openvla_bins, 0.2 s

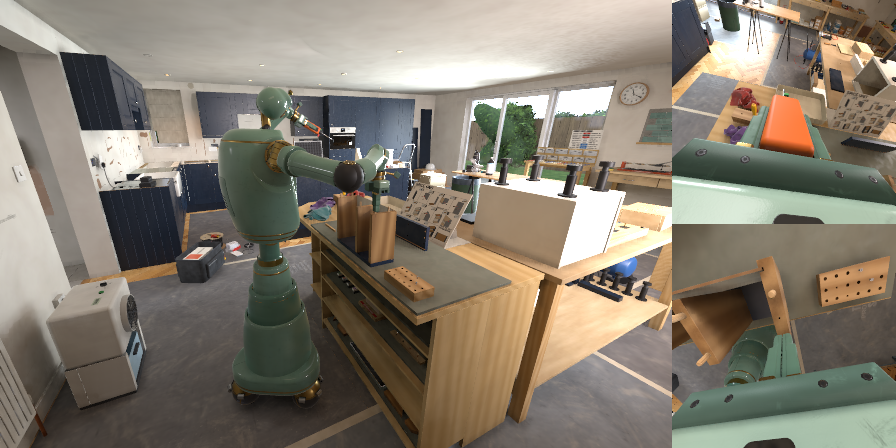R 164 -63 1143, 2 95 32, 42 29 -86, 0. L -148 -616 1790, 79 32 53, 44 30 -84, 42. Base. Camera 1431, -1 -95 -32

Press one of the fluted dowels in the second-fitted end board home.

128 128 128 128 128 128 12 128 128 128 128 128 128 74 128 128 128
